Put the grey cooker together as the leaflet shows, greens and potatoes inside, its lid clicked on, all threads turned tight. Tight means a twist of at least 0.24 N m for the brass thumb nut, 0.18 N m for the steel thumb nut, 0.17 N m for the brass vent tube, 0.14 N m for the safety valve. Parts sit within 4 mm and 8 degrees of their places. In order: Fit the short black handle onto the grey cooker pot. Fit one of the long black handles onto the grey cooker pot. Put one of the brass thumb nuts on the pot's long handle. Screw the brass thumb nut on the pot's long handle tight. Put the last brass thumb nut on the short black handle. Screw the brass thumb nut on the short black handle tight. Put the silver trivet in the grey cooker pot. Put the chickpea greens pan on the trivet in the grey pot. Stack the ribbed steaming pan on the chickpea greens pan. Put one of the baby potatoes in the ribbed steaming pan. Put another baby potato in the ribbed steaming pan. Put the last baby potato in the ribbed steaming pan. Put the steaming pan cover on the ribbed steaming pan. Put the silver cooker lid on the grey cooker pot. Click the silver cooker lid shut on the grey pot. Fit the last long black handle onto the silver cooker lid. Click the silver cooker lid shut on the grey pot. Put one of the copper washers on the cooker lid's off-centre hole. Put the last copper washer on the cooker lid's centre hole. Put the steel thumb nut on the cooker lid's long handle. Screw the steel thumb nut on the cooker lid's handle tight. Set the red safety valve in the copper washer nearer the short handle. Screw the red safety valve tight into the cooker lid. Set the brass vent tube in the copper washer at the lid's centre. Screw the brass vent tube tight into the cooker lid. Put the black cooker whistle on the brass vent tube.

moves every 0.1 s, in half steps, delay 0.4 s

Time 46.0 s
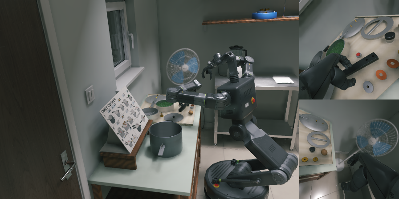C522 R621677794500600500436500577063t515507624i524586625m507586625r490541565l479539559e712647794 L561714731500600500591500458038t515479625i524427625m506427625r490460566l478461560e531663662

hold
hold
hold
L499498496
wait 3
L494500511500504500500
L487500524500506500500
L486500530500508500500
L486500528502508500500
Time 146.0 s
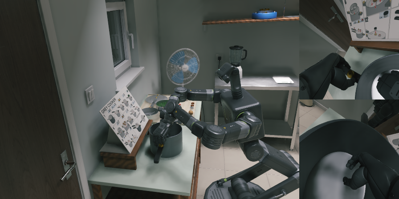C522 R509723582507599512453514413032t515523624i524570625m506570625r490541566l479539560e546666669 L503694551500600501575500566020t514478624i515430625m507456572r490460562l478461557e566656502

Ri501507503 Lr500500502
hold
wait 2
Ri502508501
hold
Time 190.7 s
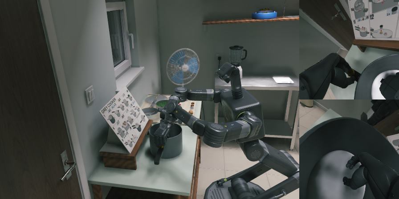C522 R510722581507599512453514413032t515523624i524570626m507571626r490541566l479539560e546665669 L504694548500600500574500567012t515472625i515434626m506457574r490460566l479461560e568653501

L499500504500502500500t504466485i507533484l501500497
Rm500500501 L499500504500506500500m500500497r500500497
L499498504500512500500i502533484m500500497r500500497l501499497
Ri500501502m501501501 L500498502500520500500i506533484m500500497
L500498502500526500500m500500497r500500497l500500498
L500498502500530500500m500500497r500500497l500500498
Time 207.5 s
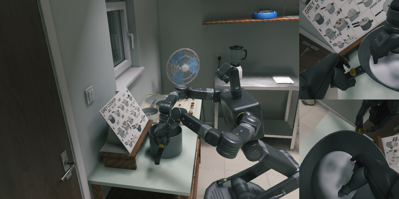C522 R510713583509598517453519414072t515488623i515606624m506544574r490541566l479539560e547659669 L507690546500600500599500487024t515480624i515427625m507457574r490460566l479461559e583658485

R509396523500506500500e515448512 L559474482498482498500
R515396540500510500500t500502501i500498501e519444527 L542480490498488498500
R524410562500514500500t500508502i500492502e523452552 L523488497500494498500
R534428579498518500500t500512501i500489501e526460574
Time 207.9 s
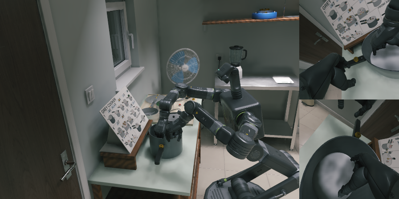C522 R510705583509598517453519414072t515488623i515606624m506544574r490541566l479539560e547656669 L524681540499600500600501505024t515480624i515427625m507457574r490460566l479461559e594655479

R537450596498522502500t500513501i500488501e534472591
R540468604498526502500i499489500e541482600
R544486607498526502500i499488500e545494601
R546494609498526500500i500489500e551498598
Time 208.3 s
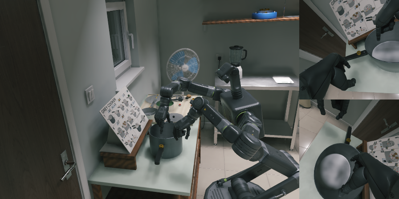C522 R513685591510598516447518417068t515490624i515602625m506544574r490541566l479539560e551645675 L533677537500600500599500515024t515480624i515427625m507457574r490460566l479461559e598654477

R543498611500526500500t500501498i500489500
R542500609500526500500t500507499i500495500
R542500609498526502500t500510500i500495500
R544498609498528502500t500511500i500496500
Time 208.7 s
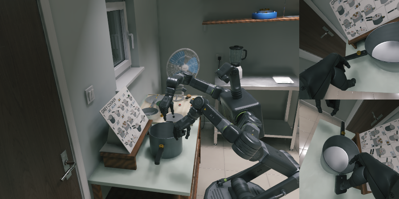C522 R521678611510599512434516427046t515504626i515586626m506544574r490541566l479539560e559641696 L533677537500600501599500515024t515480624i515427625m507457574r490460566l479461559e598654477

R544498609500528502500t500510500e578522577
R544498609500526502500t500503499i501493499r500500499l500500499e583524570
R544500607500526502500i500499500r500499500e586534566
R544502607500526502500t500499500e585540556
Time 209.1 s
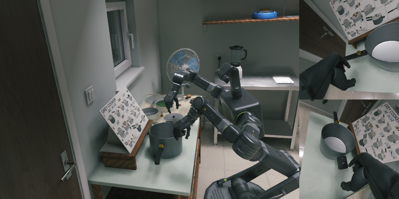C522 R530678633511599508421514440035t515510625i515577626m506544574r490541566l479539560e572644716 L533677537500600501599500515024t515480624i515427625m507457574r490460566l479461559e598654477

R542506607500526502500t500508499i500494499m500500499r500500499e592546553
R542510607500526502500t500502501i500501500m499500500r499500500
R544512605502526502500t500502500m500500501
R544514605502526500500m500500501r500500501
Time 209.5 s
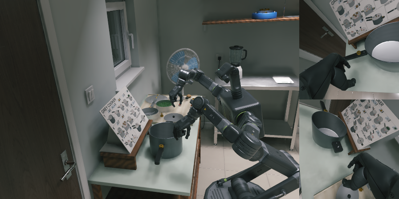C522 R538678655510599504410511457025t515517624i515571625m506544574r490540566l478539559e589650731 L533677537500600500599500515024t515480624i515427625m507457574r490460566l479461559e598654477

R542516605502526502500
R542518605500526502500
R544522605500526502500
R543526603502526502500e582562493
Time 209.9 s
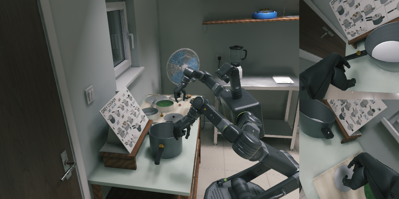C522 R547680677509600502404509474022t515520624i515572625m506544574r490540566l478539559e609661741 L533677538500600500599500515024t515480624i515427625m507457574r490460566l479461559e598654477

R543528603502526502500
R541530600502524502500
R541532600502524502500
R541532600502526502500e564550476 L500500498
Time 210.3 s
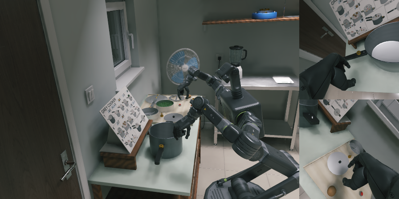C522 R555684699508600500401507493023t515520624i515573625m506544575r490540566l478539559e628674744 L533677538500600500599500515024t515480624i515427625m507457574r490460566l479461559e598654477

R541532600502526502500 Le504496499
R541532600502526502500
R541530600502526502500e548526474
R541534600502526502500e540528475
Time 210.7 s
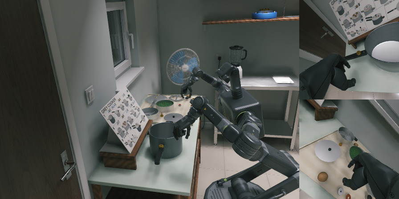C522 R564691720506600499401506511023t515520624i515573625m506544575r490540566l478539559e645686741 L533677538500600500599500515024t515480624i515427625m507457574r490460566l479461559e598654477

R539532600504524503500e531524478
R541532600504526503500e529518480
R541532600504526503500e523516483
R539532598504526503500e518512486
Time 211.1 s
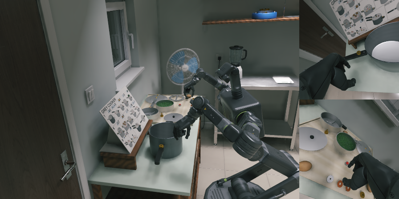C522 R572698742504600498404504529023t515520624i515573625m506544575r490540566l478539559e657694736 L533677538500600500599500515024t515480624i515427625m507457574r490460566l479461559e599654477

R536534592502524502500e514508490
R531536581502520502500e511506491
R519536551504514503500e507512491
R509534523
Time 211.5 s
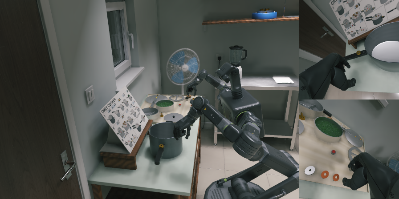C522 R580705763502600499411502546023t515520624i515573625m506544575r490540566l478539559e663698732 L533677538500600500599500515024t515480624i515427625m507457574r490460566l479461559e599654477

R501520504502502500500
hold
hold
hold
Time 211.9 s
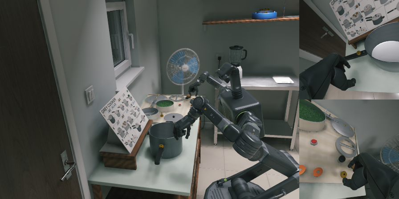C522 R587713779500600499419501558023t515520624i515573625m506544575r490540566l478539559e665700730 L533677538500600500599500515024t515480624i515427625m507457574r490460566l479461559e599654477

hold
hold
hold
hold
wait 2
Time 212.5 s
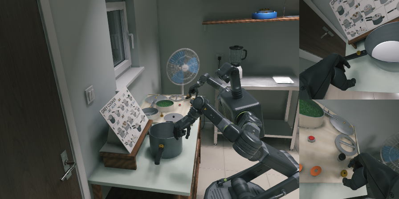C522 R587716780500600500419500559023t515520624i515573625m506544575r490540566l478539559e666701729 L533677538500600500599500515024t515480624i515427625m507457574r490460566l479461559e598654477

hold
R497498495 L499500496
L497500494
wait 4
R500502500
R500508500
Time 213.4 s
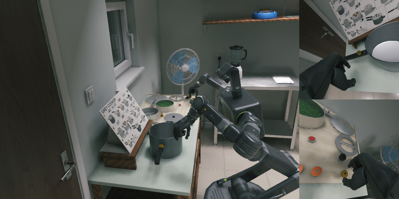C522 R587716780500600500419500559023t515520624i515573625m506544575r490540566l478539559e666701729 L533677537500600500599500515024t515480624i515427625m507457574r490460566l479461559e599654477

R500510500
R500510498
R498510498
R498510498
R500508500
R500508500
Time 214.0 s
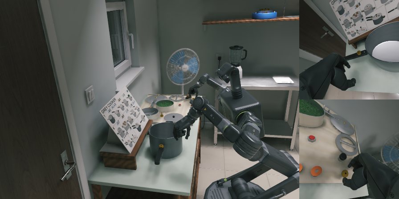C522 R587717780500600500419500559023t515520624i515573625m506544575r490540566l478539559e666701728 L533677537500600500599500515024t515480624i515427625m507457574r490460566l479461559e599654477

R500508498
R500508498
hold
hold
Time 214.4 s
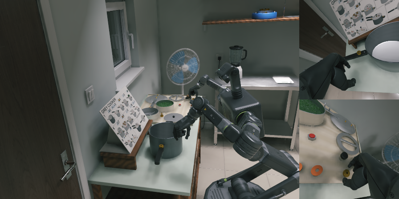C522 R587720780500600500419500559023t515520624i515573625m506544575r490540566l478539559e667702728 L533677537500600500599500515024t515480624i515427625m507457574r490460566l479461559e599654477

Rt500501500i500498500
Rt500507500i500493500
Rt500512500i500488500
Rt500508500i500494500
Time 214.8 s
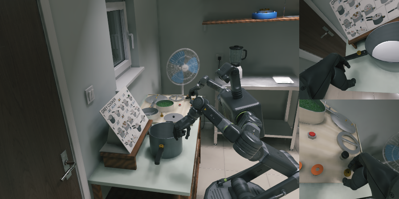C522 R587722780500600500419500559023t515520624i515573625m506544575r490540566l478539559e667702727 L533677537500600500599500515024t515480624i515427625m507457574r490460566l479461559e599654477

Ri500495499m500500499r500500499
Rt500507498i501491497m500500497r500500497l501501498
Rt501512496i502486495
Rt501513496i502487496m500500497r500500497l501501497
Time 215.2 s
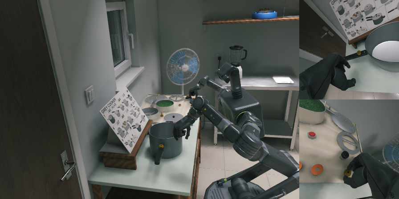C522 R587722780500600500419500559011t515528624i515565626m506544574r490540566l478539559e667702727 L533677537500600500599500515024t515480624i515427625m507457574r490460566l479461559e599654477

Rt501514496i502487496m500500497r500500497
Rm500500497r500500497l500500498
Rm500500497r500500497l500500498
Rm500500497r500500497l500500498
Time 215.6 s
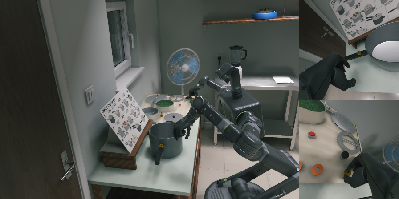C522 R587722780500600500419500559010t515529624i515563625m506544572r490540564l479540557e667702727 L533677537500600500599500515024t515480624i515427625m507457574r490460566l479461559e599654477

R498490498 L497498504500504500500t500497500i500503500
R498474498m500500497r500501497l500501498e493498505 L494498513500512498500t500493499i500506499m500500499r500500499
R497452492500498500500e486490512 L486500528501526496500t500499500i500500501m499500500r499500500
R489430476500494500500m500500497l500501498e486482516 L480500546499542494500t500495499i500505499r500500499
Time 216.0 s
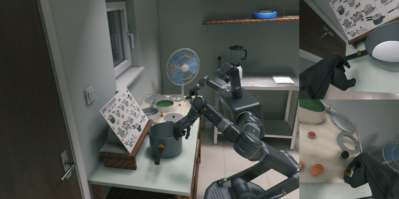C522 R587722780500600500419500559009t515529624i515563625m506544568r490540560l479540554e667702727 L533677537500600500599500515024t515480624i515427625m507457574r490460566l479461559e599654477

R478424455500488500500e485476518 L474500557499554494500t501485496i502516496m500500498r500500498l500499498
R468442427500482498500m500501498r499501499l500501499e486484514 L471502565499560494500t500501501i500502500m500500501r500500501l500499500
R458464408500478498500e486492510 L469506568499562494500i499494501r500500501l500500501
R453478397500474500500e487496508 L468512570499564494500
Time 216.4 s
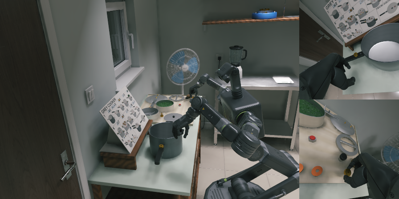C522 R586715779500600500419500558009t515529624i515563625m507544565r490541557l478541552e666702728 L531677541502600500600498502019t515476624i515429625m506457574r490460566l479461559e597654478

R454484395498474500500r500502499e485496510 L470518571499564494500
R454486393498474500500e482496512 L470528571497564494500t500501500
R454486395498474500500e474488517 L470538571497564495500
R454488395498472500500e473484519 L472548571497564495500
